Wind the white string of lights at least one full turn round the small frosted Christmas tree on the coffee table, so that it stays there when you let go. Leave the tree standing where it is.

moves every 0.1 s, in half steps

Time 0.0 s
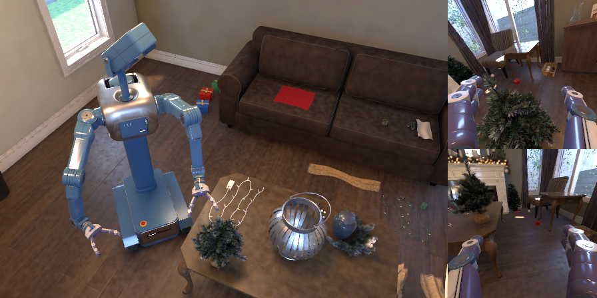C544 R346918485582516446445497416126t500425646i512574647m488574647e308830534 L477861500516530406404528493126t500575645i512426647m488426647e458766585

R500496504 L497496503t500499500i500501500m500501500
R497498503 L501504517499500503500t500488500i500512500m500512500
L506516537498498510500i500512500m500512500
L512528559499498516500t500490500i500511500m500511500
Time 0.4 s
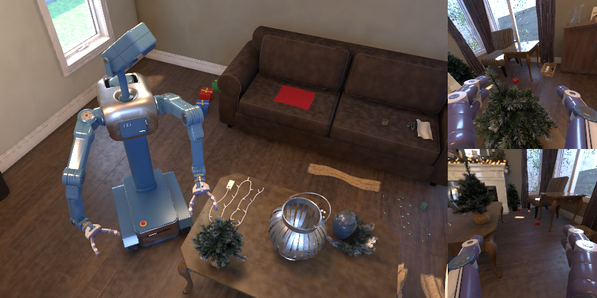C544 R345918485583516446446497416126t500425646i512574647m488574647e308830534 L478863505515530406403524492110t500564646i512437647m488437647e460767586

R500496504 L515534575498498519500t500493500i500511500m500511500
L515540590495496522500t500494500i500511500m500511500
L515544594494496525500t500494500i500511500m500511500
L514546597497494526500t500494500i500511500m500511500
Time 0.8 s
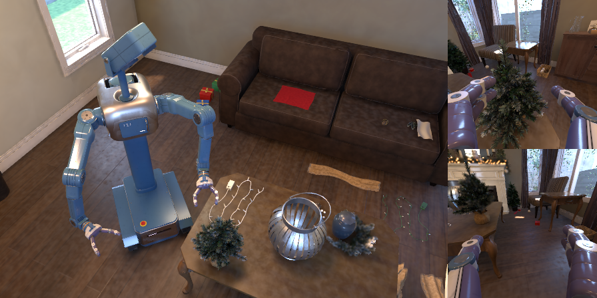C544 R345918485583516446446497416126t500425646i512574647m488574647e308830534 L481873523513529405401506489090t500557646i512450647m488450647e474774594

L513546600497494526500t500493500i500511500m500511500
L515546599496494524500t500492500i500511500m500511500
L519550599499492522500t500491500i500505500m500505500
L521552598500494520500t500491500i500505500m500505500
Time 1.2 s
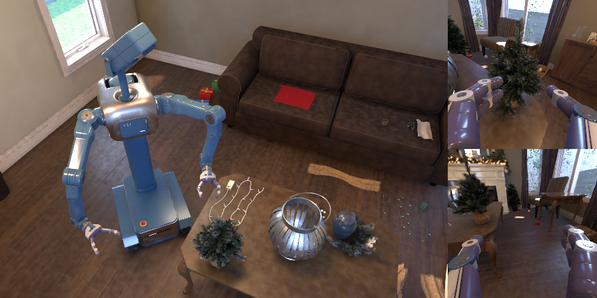C544 R345918485583516446446497416126t500425646i512574647m488574647e308830534 L485883544513530405402488483070t500547646i512460647m488460647e488784608

L522552596501496517500t500491500i500504500m500504500
L525554592504496514500t500492500
L526554589506498508500t500497499i500506499m500506499
L527558591509502505500t500487498i500512498m500512498
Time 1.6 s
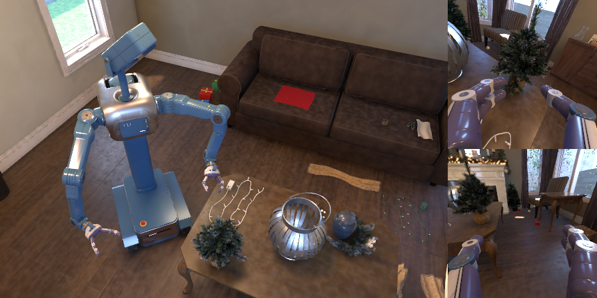C544 R345918485583516446446497416126t500425646i512574647m488574647e308830534 L490896564512534407404480481056t500539646i512466646m488466646e496795623

L530558588512504503500t500494499i500504499m500504499
L530558583515508500500t500500501i500496500m500496500
L530558583518510496500t500505501i500493501m500493501
L530558583520514495500
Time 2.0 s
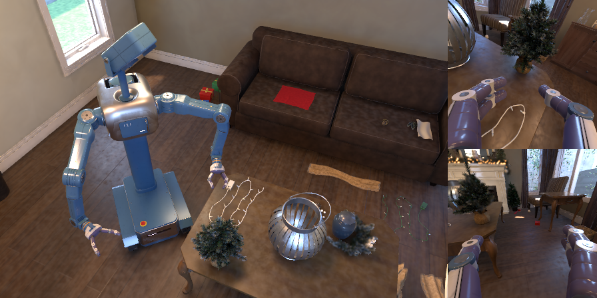C544 R345918485583516446446497416126t500425646i512574647m488574647e308830534 L497909581506544410403483485054t500536646i512465646m488465646e499803635

L531558581522516494500
L530560579525518493500
L527558573527520492500
L526552570527520492500
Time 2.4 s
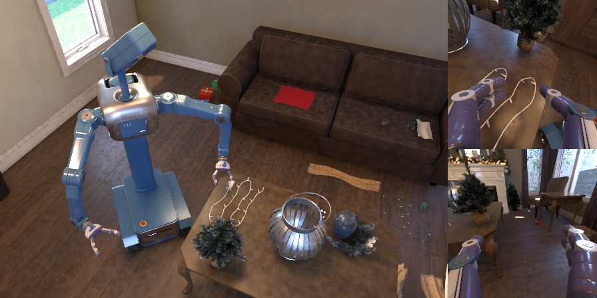C544 R345918485583516446446497416126t500425646i512574647m488574647e308830534 L503923598496559419401490497056t500537646i512464647m488464647e499808640

L524548566528520489500
L522546562528520489500
L521546561529520491500
L521544559529522491500
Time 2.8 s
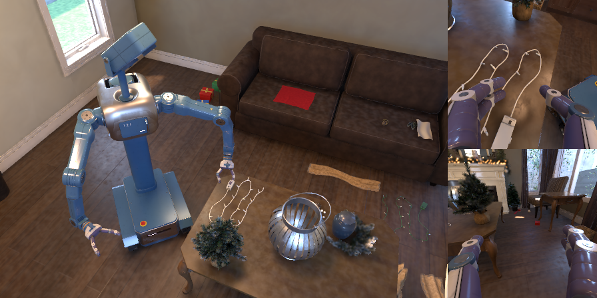C544 R345918485583516446446497416126t500425646i512574647m488574647e308830534 L508934612490575435401496511056t500537646i512464647m488464647e498812641

L519540555526522490500
L520538552526522490500
L520536552528520489500
L519532551526520490500
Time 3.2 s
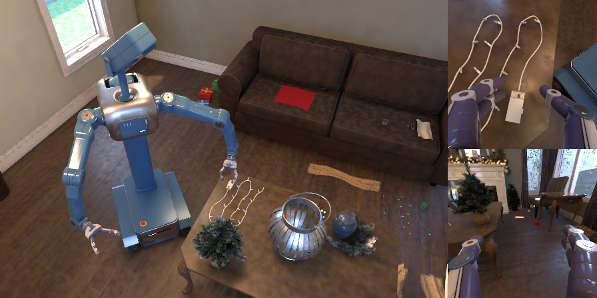C544 R345918485583516446446497416126t500425646i512574647m488574647e308830534 L513943624486587453404500527056t500537646i512464647m488464647e497816639

L519530546524520491500
L516524539523516492500
L513520533519514493500
L507510521511508495500
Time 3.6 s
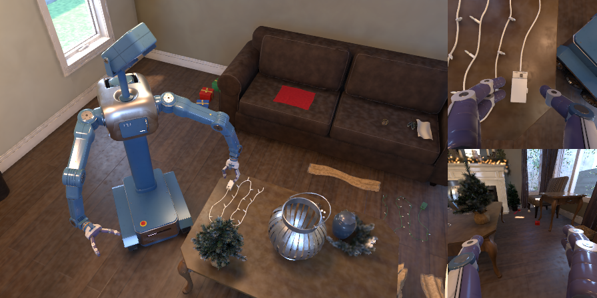C544 R345918485583516446446497416126t500425646i512574647m488574647e308830534 L516949632486594467408500538056t500537646i512464647m488464647e496820637

L501502511
hold
hold
hold
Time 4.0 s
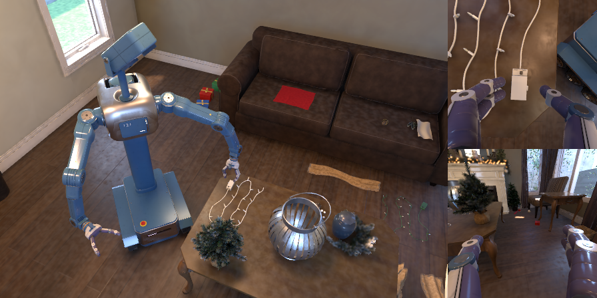C544 R345918485583516446446497416126t500425646i512574647m488574647e308830534 L517949632487594468408500539056t500537646i512464647m488464647e496820637

hold
hold
L495498504
hold
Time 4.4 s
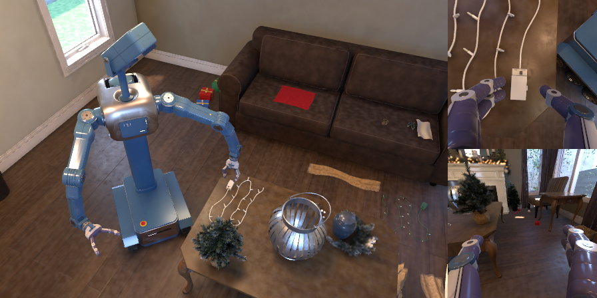C544 R345918485583516446446497416126t500425646i512574647m488574647e308830534 L516949633487594468408500539056t500537646i512464647m488464647e496820637

hold
hold
L500508500
L501520497500502500500
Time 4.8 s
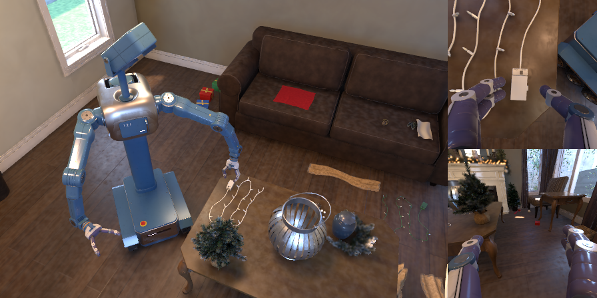C544 R345918485583516446446497416126t500425646i512574647m488574647e308830534 L517950632487594468408500539056t500537646i512464647m488464647e495821637

L502534495
L503542492
L500542491500502500500
L498538492
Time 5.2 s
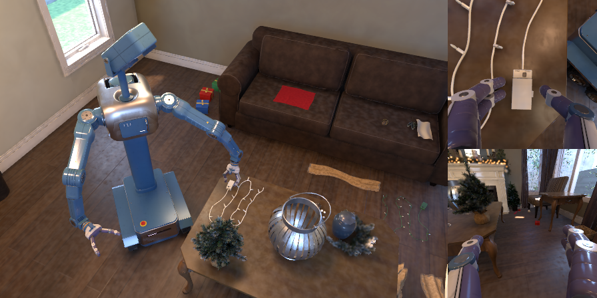C544 R345918485583516446446497416126t500425646i512574647m488574647e308830534 L518959630486594469408499540056t500537646i512464647m488464647e489833634

L496528495
L495520498
L495514498
L495510498
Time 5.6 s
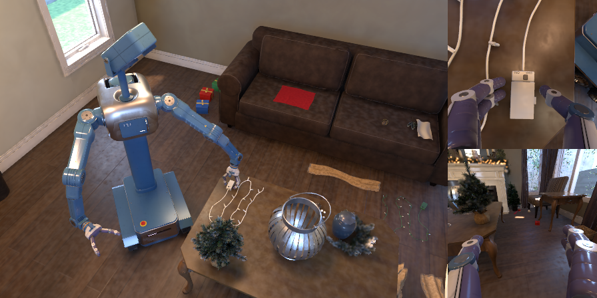C544 R345918485583516446446497416126t500425646i512574647m488574647e308830534 L517964629486594469408500540055t500537646i512464647m488465646e485840635

hold
hold
hold
Lt500495500i500505500m500504501
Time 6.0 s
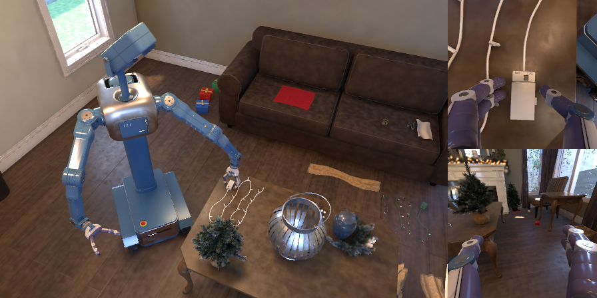C544 R345918485583516446446497416126t500425646i512574647m488574647e308830534 L517964629487594469408501540055t500537646i512465647m488465646e485841635

hold
Lt500495500i500505500m500504501
Lt500494500i500505500m500504501
Lt500494500i500505500m500504501
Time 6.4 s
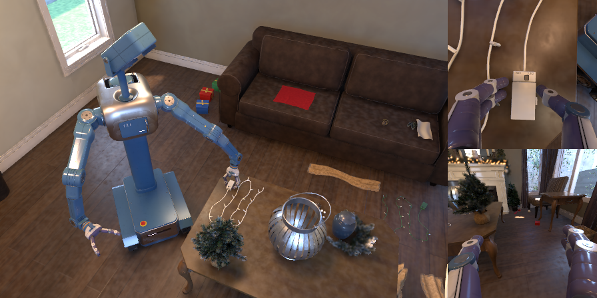C544 R345918485583516446446497416126t500425646i512574647m488574647e308830534 L518964629487594469408501540045t500530646i512471647m488466646e485841635

Lt500494500i500505500m500505501
Lt500494500i500505500m500500501
Lt500494499i500505500
Lt500498499i500501500m500501500
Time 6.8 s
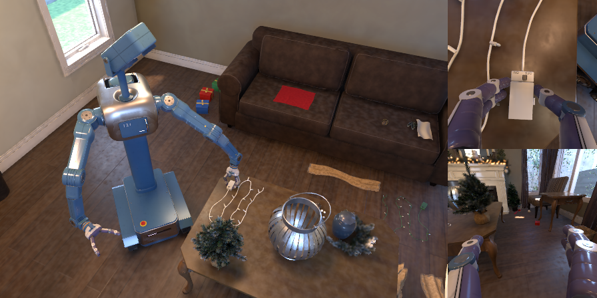C544 R345918485583516446446497416126t500425646i512574647m488574647e308830534 L518964629487594469408501540038t500525646i512474647m488466646e485841634

Lt500491497i500507498m500508499
Lt500484494i500514496m500515498
Lt500479492i500518494m500519496
L493500503i500519493m500515497
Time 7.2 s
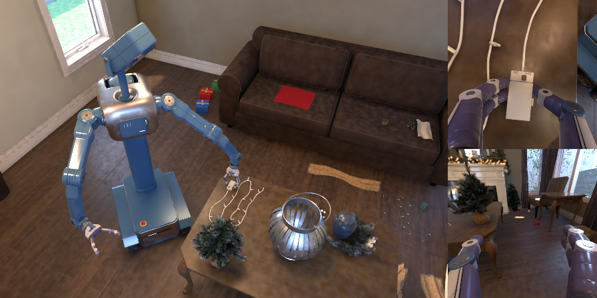C544 R345918485583516446446497416126t500425646i512574647m488574647e308830534 L518965629487594468408501540032t500522645i512474647m488472645e485841635

Lt500480493i500522493m500512498
Li500521493
hold
Lt500480492
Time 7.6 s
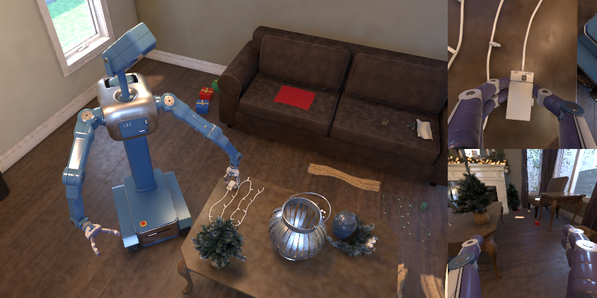C544 R345918485583516446446497416126t500425646i512574647m488574647e308830534 L518965629487594468408501540031t500522645i512474647m488472645e485841635

hold
hold
hold
hold
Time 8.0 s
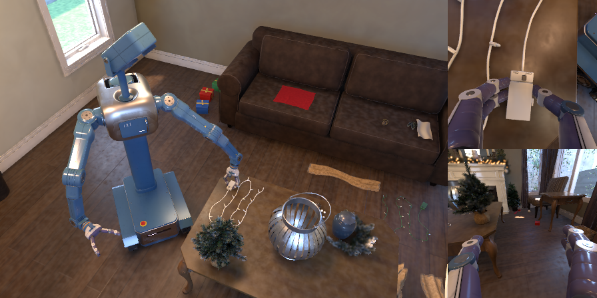C544 R345918485583516446446497416126t500425646i512574647m488574647e308830534 L518965629487594468408501540031t500522645i512474647m488472645e485841635

hold
R500494504 L493496503
R500484504e509504509 L493486503e488500499
R499468503e509490509 L495470504e489486501
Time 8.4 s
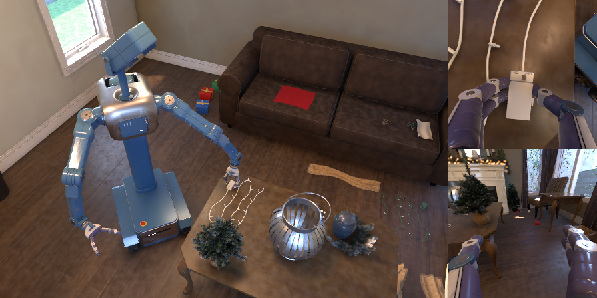C544 R346916485583516446446497416126t500425646i512574647m488574647e308828534 L517963629486594469408500540031t500522645i512474647m488473646e485840635

R499456503e508478507 L497454503t500486495i500517495m500506499e492468497
R498446505e508466503 L495442504t500487495e501454493
R498444505e508462503 L496440502t500484494i500518494m500508498e502450490
R499452503e509472505 L496448502t500483494i500519494m500509498e497462493
